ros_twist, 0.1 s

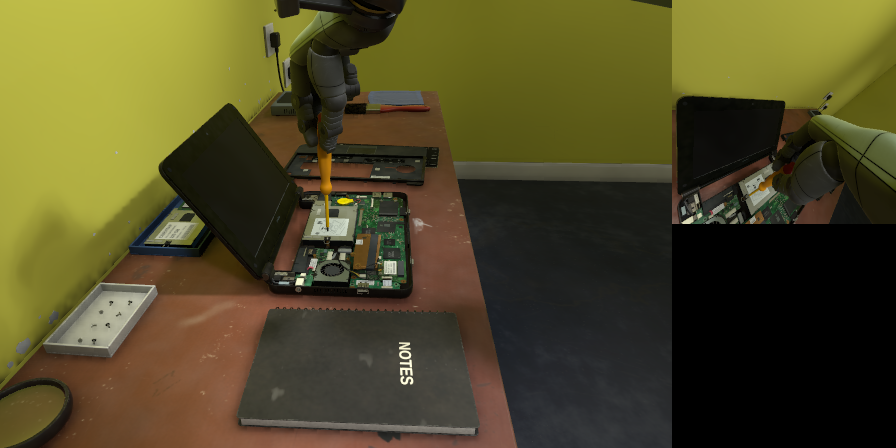R 267 472 171, 7 3 -100, 84 54 8, 4, tips 20 45 148, 31 66 150, 7 69 149, -14 52 67. Camera -289 379 359, 86 13 -49, 13 -99 -4

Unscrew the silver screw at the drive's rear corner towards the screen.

twist: {linear: {x: -0.004, y: 0.002, z: -0.005}, angular: {x: -0.07, y: -0.01, z: -1.09}}
gripper: {position: 0.000}
thumb: {thumb_x: 0.000, thumb_y: 0.000, thumb_z: 0.000}
index: {index_x: 0.000, index_y: 0.000, index_z: 0.000}
middle: {middle_x: 0.000, middle_y: 0.000, middle_z: 0.000}
ring: {ring_x: 0.000, ring_y: 0.000, ring_z: 0.000}
